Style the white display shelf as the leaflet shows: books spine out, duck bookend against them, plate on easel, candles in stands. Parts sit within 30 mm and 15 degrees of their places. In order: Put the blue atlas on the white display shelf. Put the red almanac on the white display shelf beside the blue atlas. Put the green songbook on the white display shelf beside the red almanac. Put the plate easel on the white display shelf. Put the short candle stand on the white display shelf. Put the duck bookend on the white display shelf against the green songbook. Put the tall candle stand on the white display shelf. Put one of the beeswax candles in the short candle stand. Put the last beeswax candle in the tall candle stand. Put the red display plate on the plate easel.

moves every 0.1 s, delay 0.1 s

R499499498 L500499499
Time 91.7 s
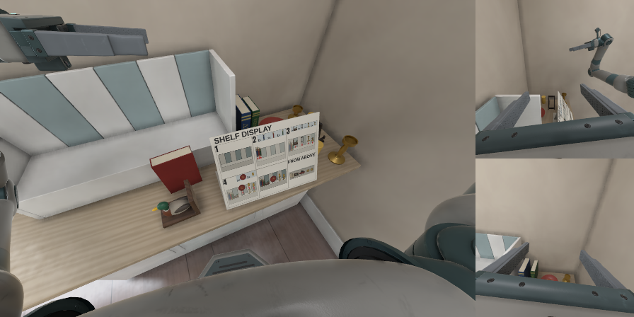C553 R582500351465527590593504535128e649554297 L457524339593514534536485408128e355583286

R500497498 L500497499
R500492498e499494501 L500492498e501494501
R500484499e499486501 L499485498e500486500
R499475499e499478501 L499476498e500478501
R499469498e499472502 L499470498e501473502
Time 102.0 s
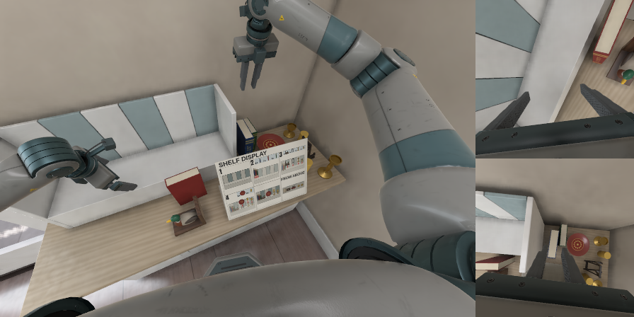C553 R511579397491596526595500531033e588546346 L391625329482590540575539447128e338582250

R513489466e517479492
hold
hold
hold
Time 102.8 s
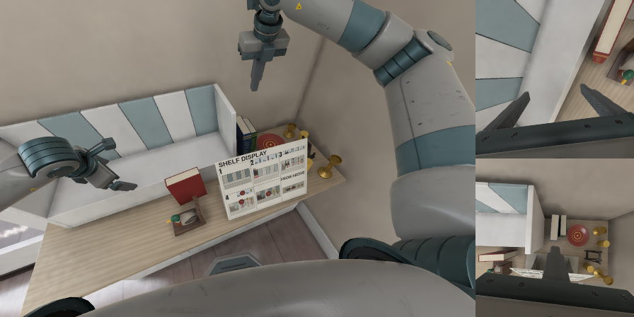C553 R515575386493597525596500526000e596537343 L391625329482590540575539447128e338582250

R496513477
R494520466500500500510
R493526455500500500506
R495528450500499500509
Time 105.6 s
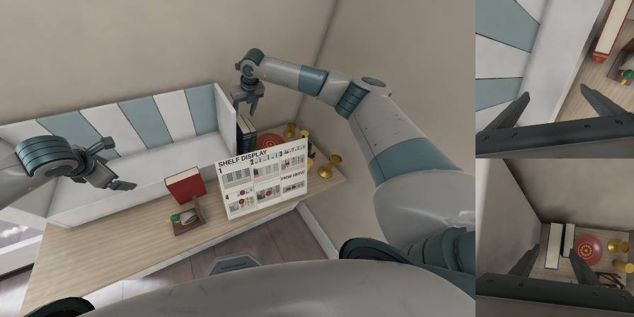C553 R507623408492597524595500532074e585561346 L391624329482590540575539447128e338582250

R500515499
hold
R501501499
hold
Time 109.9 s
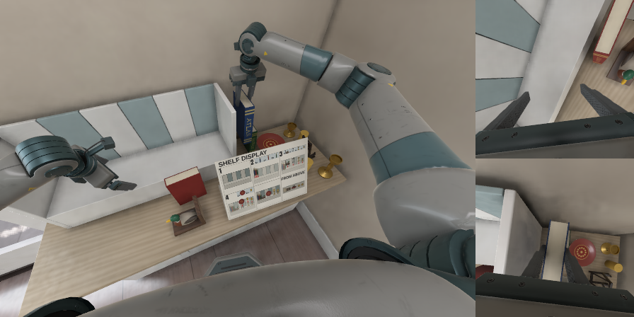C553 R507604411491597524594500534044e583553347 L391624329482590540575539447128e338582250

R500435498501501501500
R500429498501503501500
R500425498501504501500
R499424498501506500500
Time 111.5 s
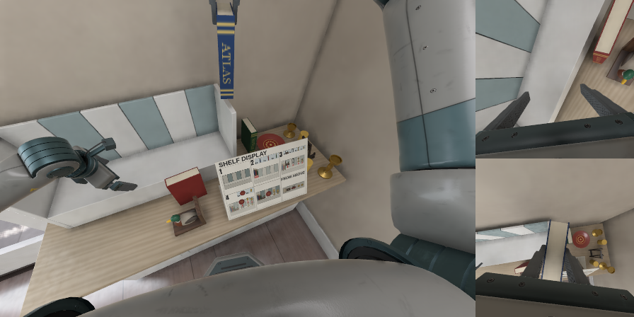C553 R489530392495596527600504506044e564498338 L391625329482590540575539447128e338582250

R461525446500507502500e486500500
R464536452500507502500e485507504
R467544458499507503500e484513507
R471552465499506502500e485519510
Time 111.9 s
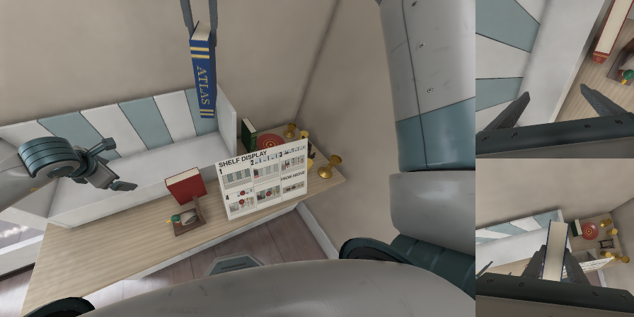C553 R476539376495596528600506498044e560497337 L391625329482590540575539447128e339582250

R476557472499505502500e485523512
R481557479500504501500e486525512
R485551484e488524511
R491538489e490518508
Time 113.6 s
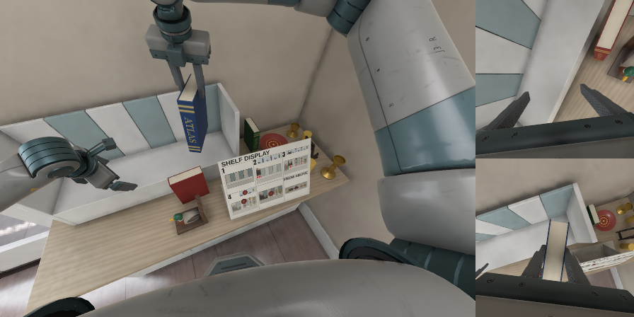C553 R465568366494596527599509491044e551508341 L390625329482590540575539447128e336582248

B482553551
R495495495500500500500 B482552551
B484546546
B487535536
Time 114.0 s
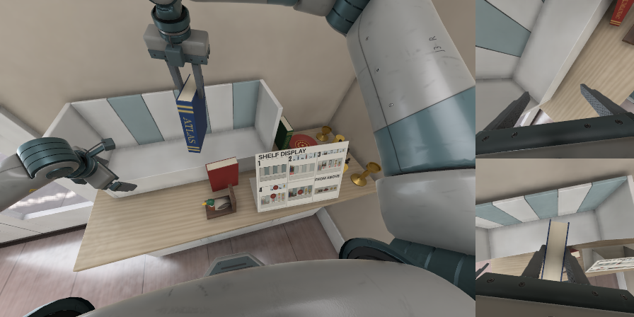C553 R465568365495596528599508491044e556508343 L391626329483590540575538447128e340582250

B493521521
B497510510
B499512512
R503497501 B498524523
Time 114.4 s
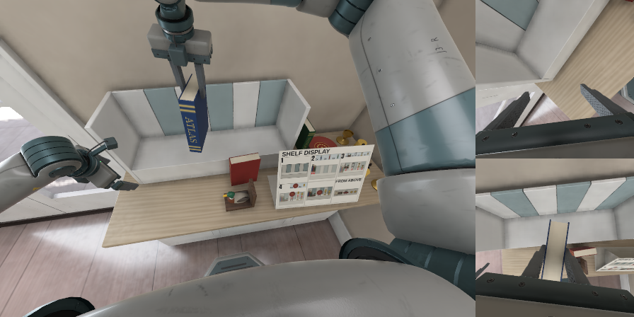C553 R466568366494596527599509491044e557509344 L392625330483590540575539447128e341583252

B497539535
B495549544
B495555548
B495553548
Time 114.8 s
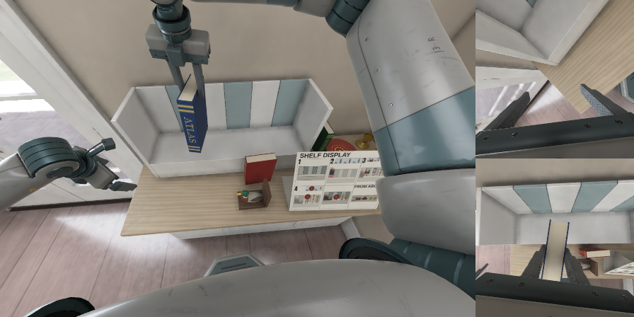C553 R464568366494596527599509491044e551508342 L389625328482590540575539447128e336582248

B495547542
B496536533
B498522521
hold
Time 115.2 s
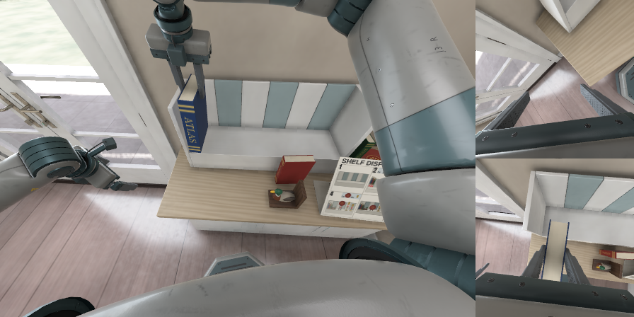C553 R466568366494596527599508491044e557509343 L392625329483590540575538447128e341583251

hold
hold
hold
hold
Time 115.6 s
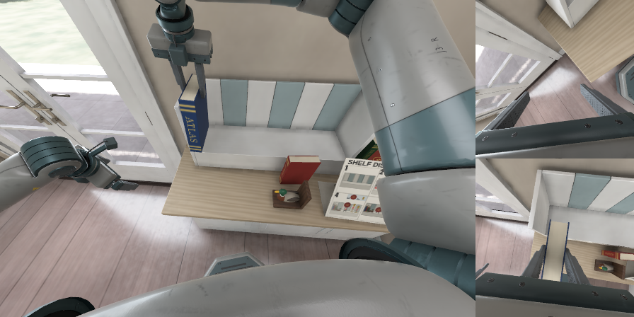C553 R466568366494596527599509491044e554509343 L391625329482590540575539447128e338583251

hold
hold
hold
hold
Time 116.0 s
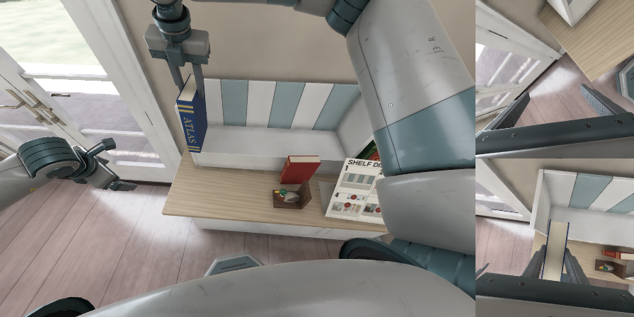C553 R465568366494596527599508491044e555508343 L391625329482590540575538447128e339582250

hold
hold
hold
hold
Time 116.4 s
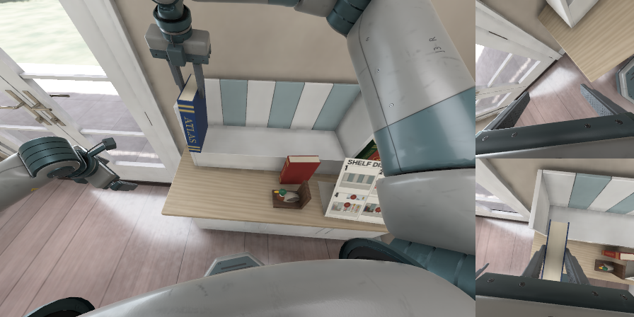C553 R465568366494596527599509491044e554508343 L391625329482590540575539447128e338582250

R501499502
R501502507
R500509516
R498516524
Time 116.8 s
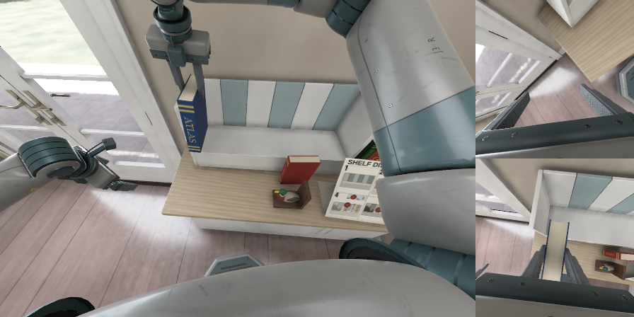C553 R465569367494596527599509491044e554509343 L391625329482590540575539447128e339582250

R495524533
R494530541
R494534546
R494536549
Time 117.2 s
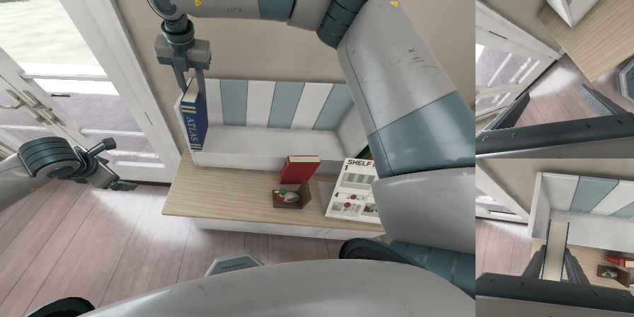C553 R463577377494596527599509491044e552515345 L391625329482590540575539447128e339582250

R494536549
R493535550
R493535549
R493534548
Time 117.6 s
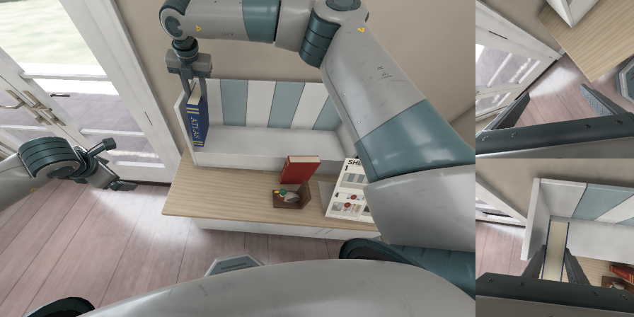C553 R461590393494596527599509491044e546525347 L391625329482590540575539447128e339582250

R495531543500500500500
R496526536
R497517526
R498510517501500501500
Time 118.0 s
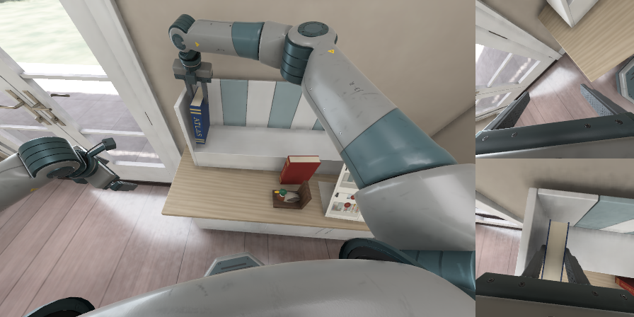C553 R459602408495596526599508491044e538535348 L391625329482590540575539447128e339582249

hold
R501498502
hold
hold
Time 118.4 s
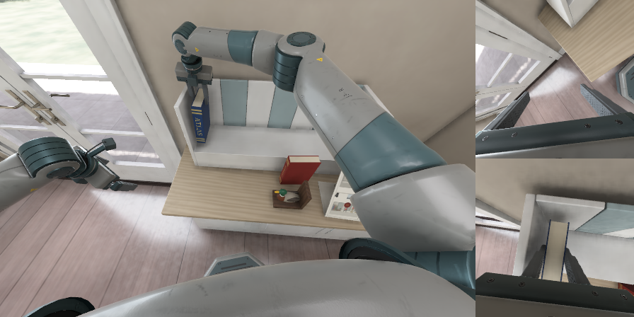C553 R458606413494596527599509491044e534538348 L391625329482590540575539447128e339582250

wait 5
R500498498
R498501498
R496506498
R495508498
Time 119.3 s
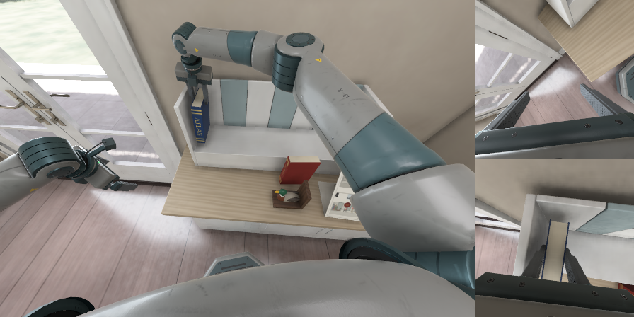C553 R458606413494596527599509491044e534539348 L391625329482590540575539447128e339582250

R496508498
R498506498
hold
R501501498500500500510
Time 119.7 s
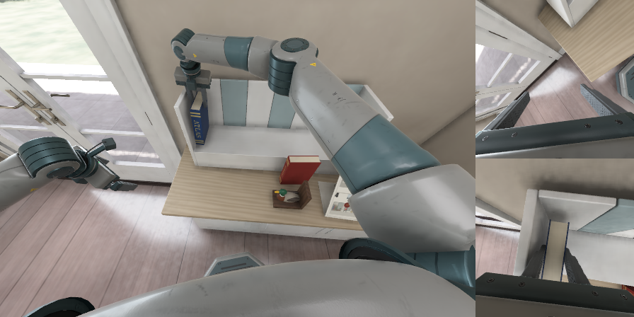C553 R456610414494596527599509491044e532541347 L391625329482590540575539447128e339582250

R502499498500500500508
hold
R501500498
hold
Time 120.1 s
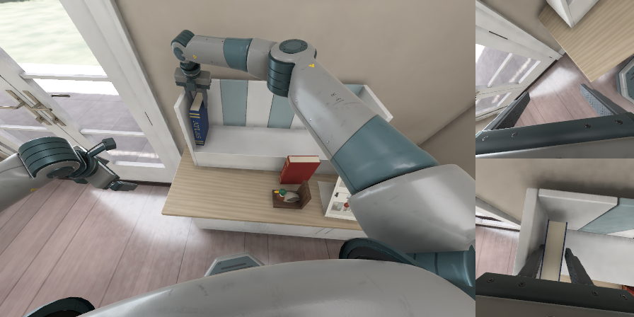C553 R456610414494596527599509491052e531541348 L391625329482590540575539447128e339582250

R502495497
R503488495
R504474492
R507463488
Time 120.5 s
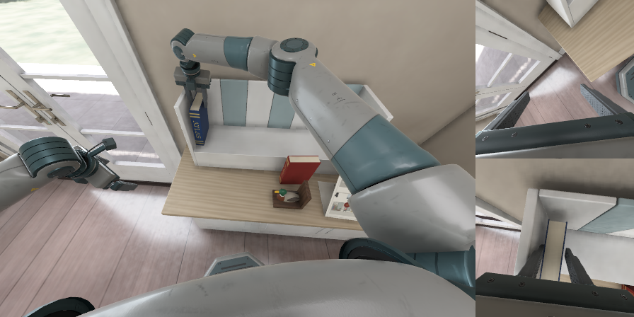C553 R456609413494596527599509491052e532541348 L391625329482590540575539447128e339583250

R513459484
R522462481500499500500
R537475479499495498500
R550488476499491497500
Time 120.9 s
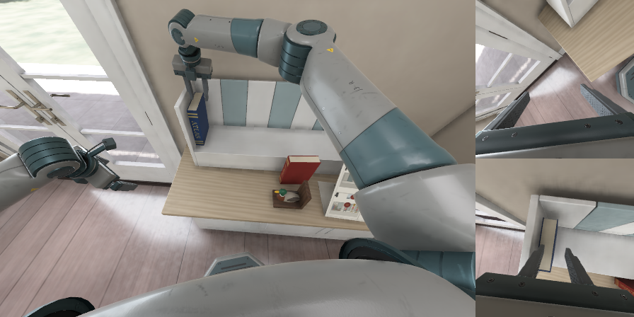C553 R460597409494596527599509492052e538533348 L391625329482590540575539447128e339583250

R561502474498485494500
R566510473497480492505
R568516472496475490500e560502500
R568520472495471490509e560503497
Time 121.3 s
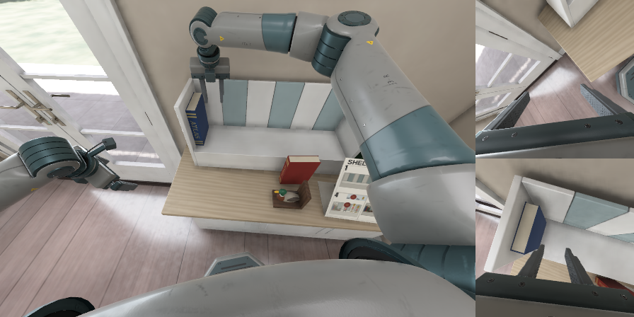C553 R478597400496597525600502508057e557530349 L391625329482590540575539447128e338582250

R568522471494469489500e558507495
R568524471494468489503e556509493
R567526470494468489500
R566528469493467490503
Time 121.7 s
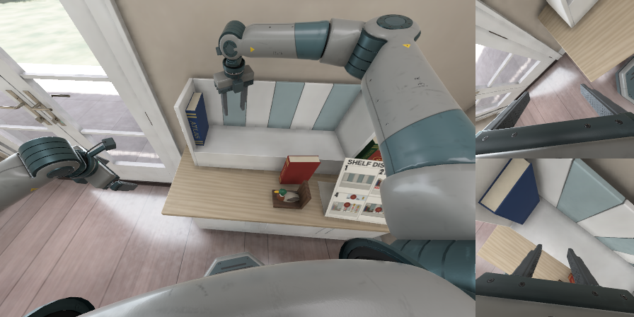C553 R499604391500598519591492541064e577531348 L391625329482590540575539447128e338582250

R565529468493467491500
R565530468492467491503
R564529468493467492500
R564529468492468492500
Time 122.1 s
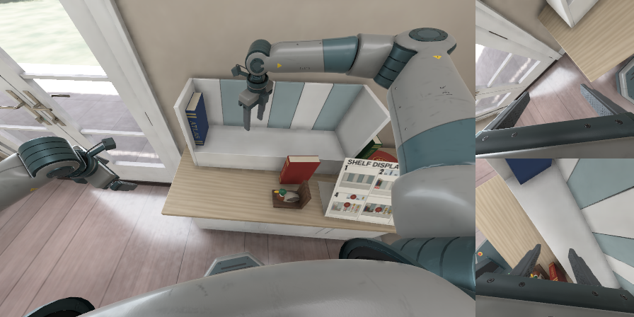C553 R520613381504599513568488572070e594536343 L390625329482590540575539447128e338582250

R564528468492468493500
R564528469492468493500e545511477
R564526470492468494500
R564526470492470495500
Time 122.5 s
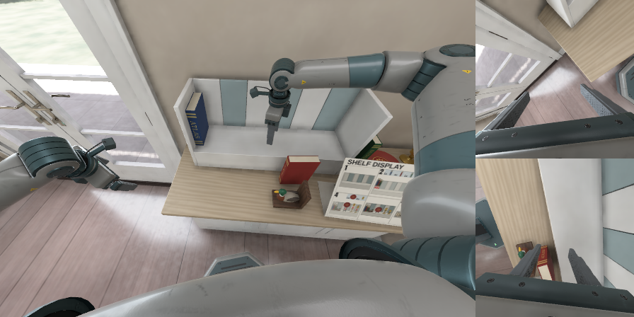C553 R540623371508599506537491592070e611540336 L390625329482590540575539447128e338582250

R563525471492474496500
R562524471493478497500
R557522474495484497500
R550519477497490498500
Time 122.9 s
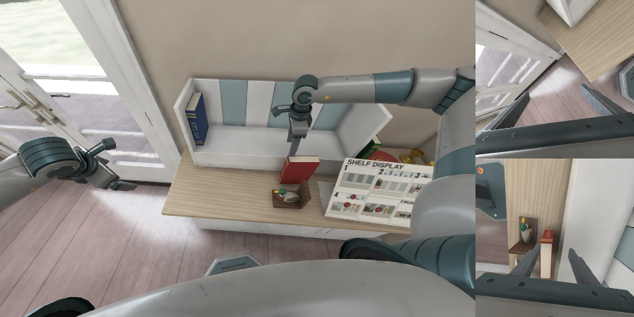C553 R560631362511599501508498600070e625544325 L390625329482590540575539447128e338582250

R537514483
R526509488499498499500
R514505493
hold
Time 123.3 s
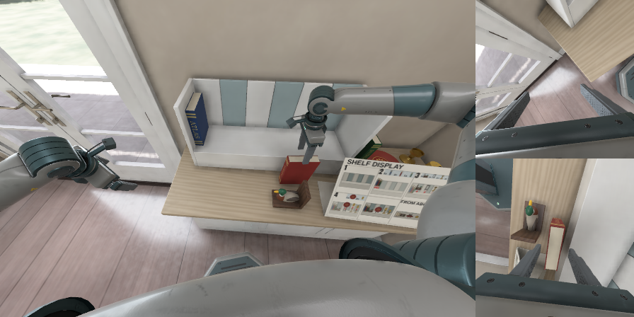C553 R572636356512599500502500600070e635547316 L390625330482590540575539447128e338582250

R502500498
hold
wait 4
R499500500
hold
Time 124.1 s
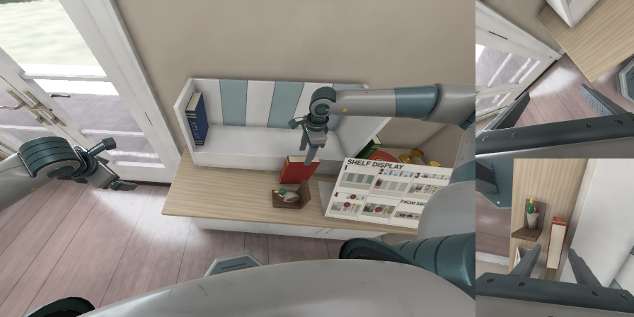C553 R573636356512599500502500600070e636548315 L390625330482590540575539447128e338582250

hold
R500499499
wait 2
R501503499
R502508499e498500502
R503517499
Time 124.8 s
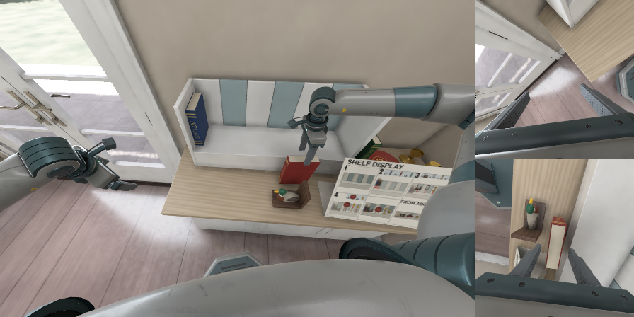C553 R573636356512599500502500600070e636548315 L390625330482590540575539447128e338582250

R504525500
R504530500
R504530500
R503523500
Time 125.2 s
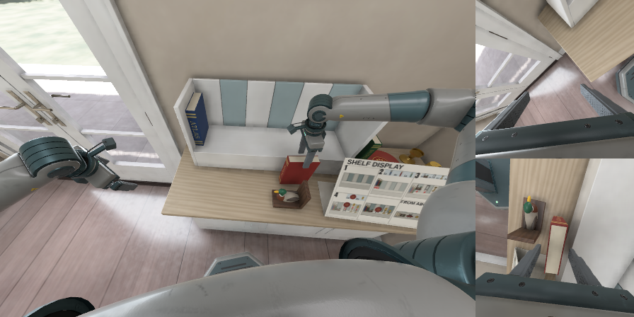C553 R574644356512599499502500600070e636550316 L390625330482590540575539447128e338583250

R502517499501501501460
R502509499501501501460
R501504498501500500460
R501501499500500500460
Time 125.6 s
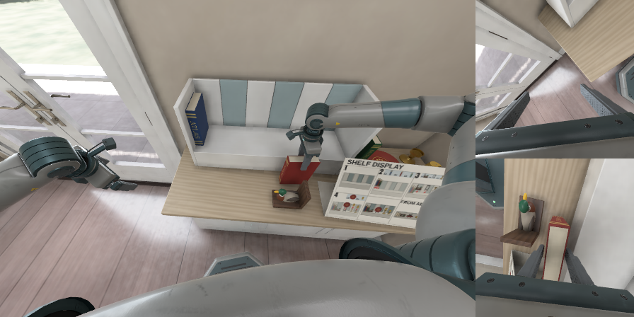C553 R574650356512599500502500600040e635553316 L390625329482590540575539447128e338583250

R501500499
R501495499
R501488499
R501474499
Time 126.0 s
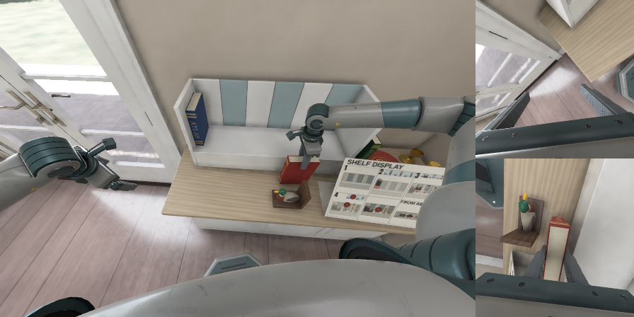C553 R575650356512599500502500600040e636553316 L390625330482590540575539447128e338583250

R499457500
R499443499501498500500e505475494
R499431498501496500500e505471493
R499426499501492500500e504470493
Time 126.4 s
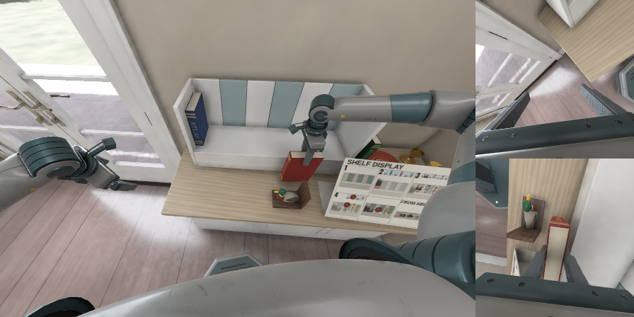C553 R574640356512599499502501600040e637549314 L390625329482590540575539447128e338582250

R498425500501489500500e502470494
R492431503501485500500
R483439508501482500500
R467450515501479500500
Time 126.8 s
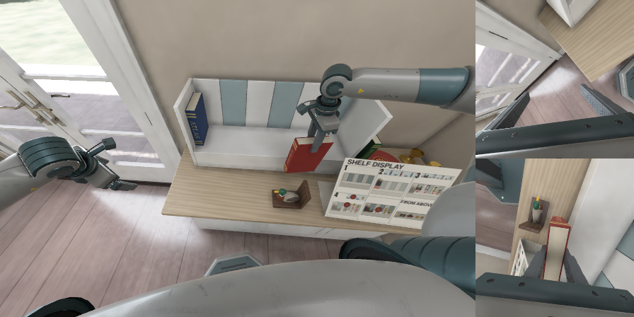C553 R574618356512599501491500600040e638540312 L390625329482590540575539447128e338582250

R454460522500476500500
R443471527501475500500
R437479529501474500500e449484541
R434487530502474500500e446487540
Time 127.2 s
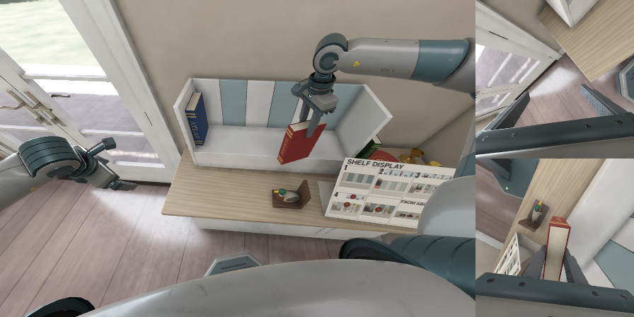C553 R562604363511599504467500594040e629533320 L390625329482590540575539447128e338582250

R434491530502473501500e444492538
R434494530502473501500e444496535
R434497530502473502500e446499531
R434499531503474502500e444501529
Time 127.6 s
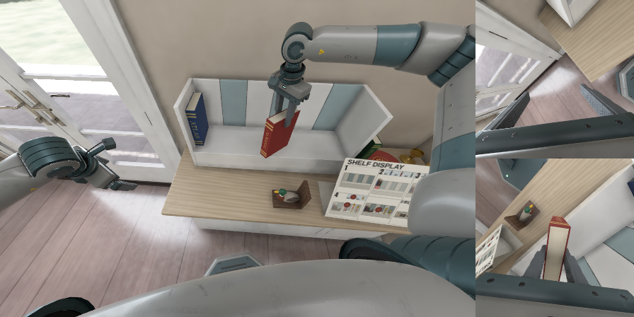C553 R541602373509599508440499580040e613530333 L390625329482590540575539447128e338582250

R433501531503474502500e444503526
R434502531503473502500e443506524
R434503531502473502500e441509522
R434505530502473502500e441510519
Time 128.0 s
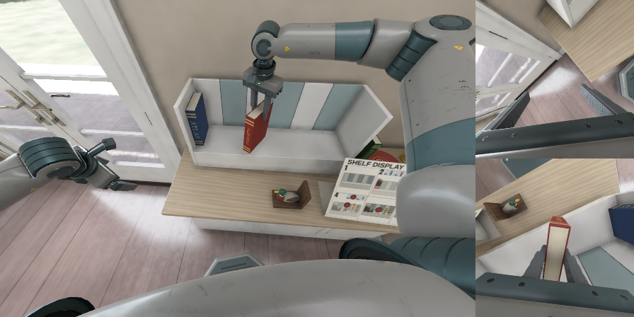C553 R520603384504599512419496559040e595530342 L390625329482590540575539447128e338582250

R434506530502474503500e440513517
R435507530502475503500e439514514
R436508530502477503500e438515511
R437509529502480503500e434517509
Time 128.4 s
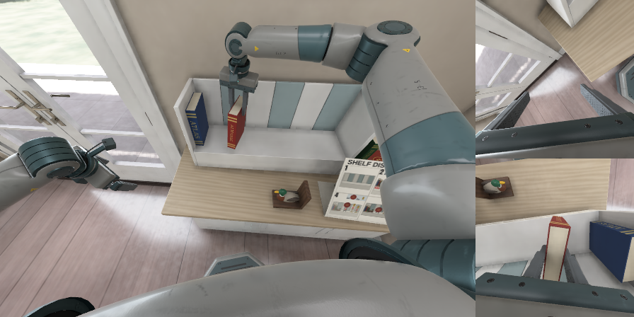C553 R498606395498599513406494532040e576534348 L391625329482590540575539447128e338582250

R439510528501484502500e430516505
R444509526501489502500
R452508523501493501500
R465505517502496501500
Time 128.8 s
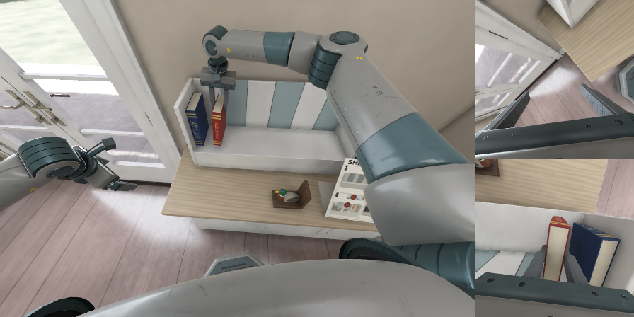C553 R478610404493599512401492513040e555539350 L391625329482590540575539447128e338582250

R477503511
R489500506
hold
hold
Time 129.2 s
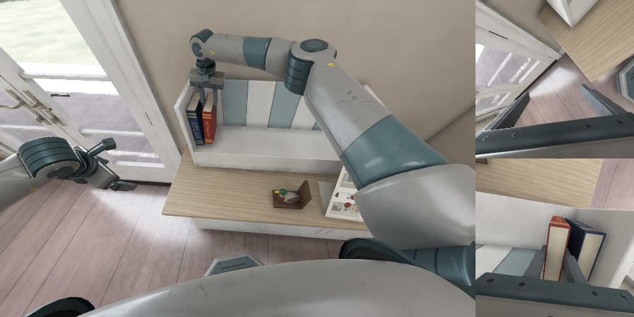C553 R468612409492599513401491509040e543542350 L391625329482590540575539447128e339582250

hold
hold
hold
hold
hold
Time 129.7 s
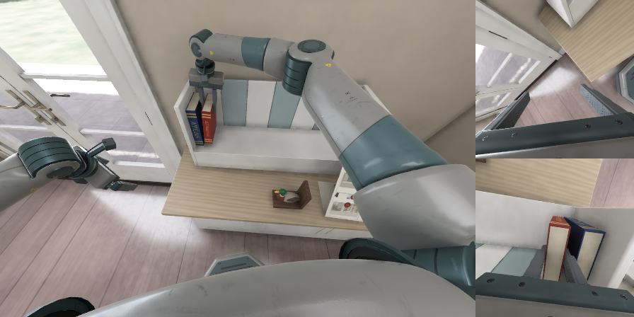C553 R468613410492599513401491509040e542542350 L391625329482590540575539447128e339582250

R503495499
hold
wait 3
R500500498500500501500
R498504498
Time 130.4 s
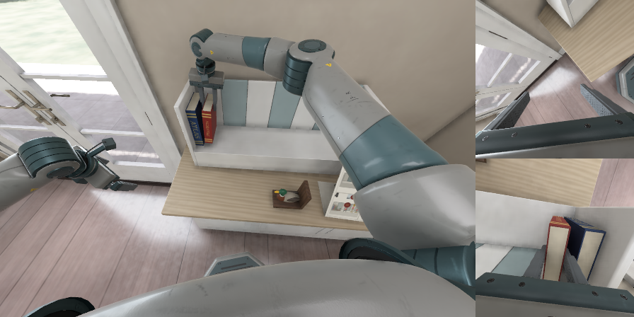C553 R468612410492599513401491509040e542542350 L391625329482590540575539447128e339582250

R497508499
R496510499
R497510499499501500500
R499507498
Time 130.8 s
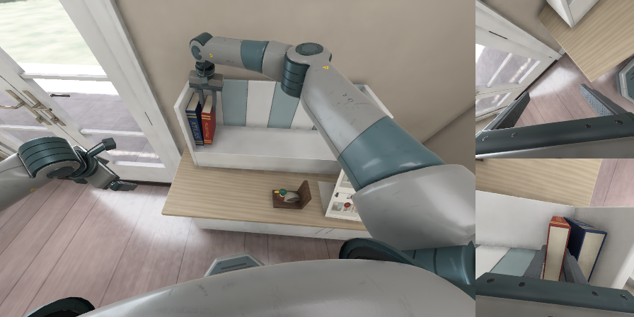C553 R467615410492599513401490509040e541544350 L391625329482590540575539447128e339582250

R500503498
R501501499500500500510
R502501499500500500508
R501500499
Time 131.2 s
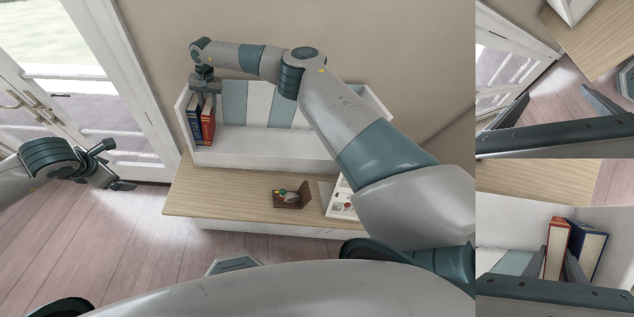C553 R466617411492599512401491510049e539545350 L391625329482590540575539447128e339582250

R501496498
R502488497
R504474495
R507460493
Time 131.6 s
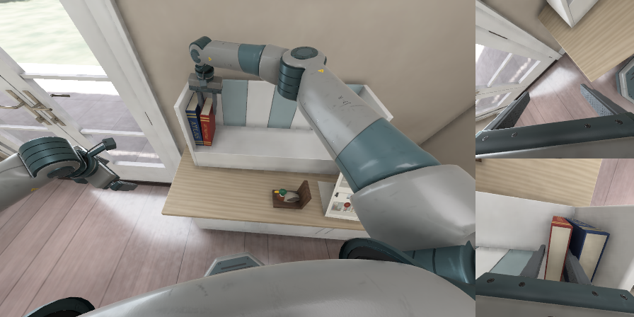C553 R466617411492599512401491510048e539545349 L391625329482590540575539447128e339582250

R514452493
R523449494500501500500
R537451496500503501500
R549455498500505501500
